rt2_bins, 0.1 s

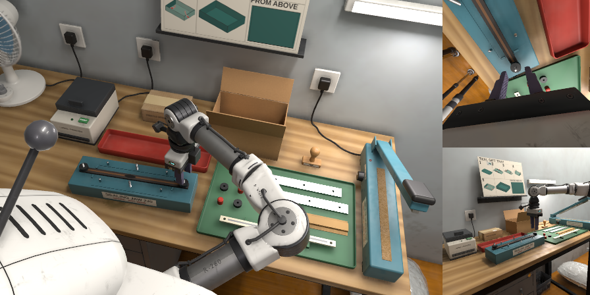R 674 11 110, -1 -1 -100, 99 -16 -1, 36. Base. Camera 58 -219 945, 66 14 -74, 26 -97 5

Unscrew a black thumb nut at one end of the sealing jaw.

0 128 128 128 128 128 128 171 128 128 128
